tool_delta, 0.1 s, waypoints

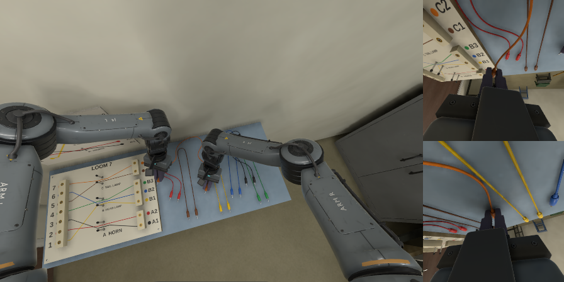R -21 843 100, -14 86 -48, 96 0 -28, 10. L -219 744 128, -14 87 -48, 96 0 -29, 10. Base. Head 0 69. Camera 860, 0 93 36, 100 0 0

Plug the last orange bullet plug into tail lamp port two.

R490503475499501500490 L500499490498510509490 B500501500 E501500
